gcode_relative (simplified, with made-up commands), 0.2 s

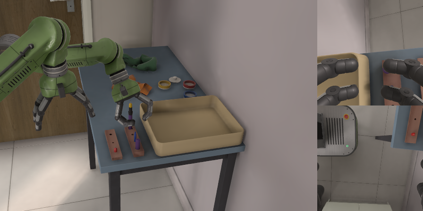R 299 -98 234, 7 12 -99, 100 4 7, 126, tips 18 -74 147, 18 74 147, -18 74 147, -18 -74 147. L 542 -45 124, 28 -50 -82, -91 15 -39, 27, tips 19 22 130, 18 -21 131, -18 -22 131, -18 22 131. Base. Camera 222 -947 789, 33 78 -53, 93 -36 5

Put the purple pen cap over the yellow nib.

T2 G91 G1 X1.2 Y-9.9 Z-13.0 A-11.2 B9.3 C15.0 S26.8
